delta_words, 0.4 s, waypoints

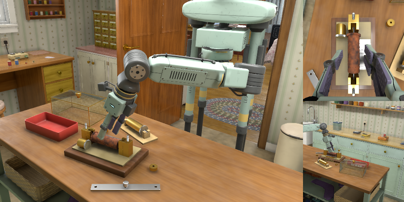R -128 396 753, -37 91 20, 47 0 88, 48. Base. Camera 1331, 1 36 93, 100 -2 0

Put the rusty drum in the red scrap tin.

R down 25
